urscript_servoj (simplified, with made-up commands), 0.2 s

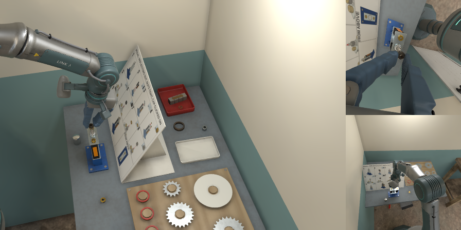R joints -35 32 97 11 66 -84, 419 326 191, -30 0 -95, -88 -39 28, 14. Torso joints 244. Base. Camera 773 -475 1145, -6 68 -73, 99 14 4
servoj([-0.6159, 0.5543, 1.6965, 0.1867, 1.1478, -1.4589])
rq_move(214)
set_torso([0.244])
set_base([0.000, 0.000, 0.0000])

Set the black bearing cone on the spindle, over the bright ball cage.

servoj([-0.6155, 0.5642, 1.7020, 0.1935, 1.1320, -1.4643])
rq_move(219)
set_base([0.000, 0.000, 0.0001])
